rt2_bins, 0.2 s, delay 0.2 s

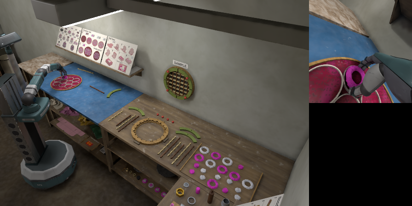R 61 787 29, 0 0 -100, 2 100 0, 67, tips 15 6 124, 24 87 125, 6 88 125. Base. Camera 1231 -1635 1393, -2 81 -59, 100 1 -1

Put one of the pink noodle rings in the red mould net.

0 129 128 137 128 128 128 40 128 123 128 128 132 128 128 133 128 128 128 128
